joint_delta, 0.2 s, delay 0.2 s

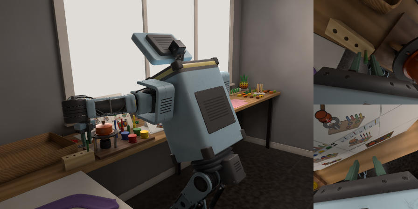R joints 113 67 -98 112 -94 82 -121, 448 -351 102, 0 0 -100, -24 -97 0, 40. L joints 121 79 -106 116 88 -81 54, 411 415 111, 0 -1 -100, 30 -96 1, 27. Torso joints 429. Base. Camera -732 959 584, 71 -67 -22, -69 -72 -4

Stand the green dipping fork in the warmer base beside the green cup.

L500501500500500500500485 B500500500
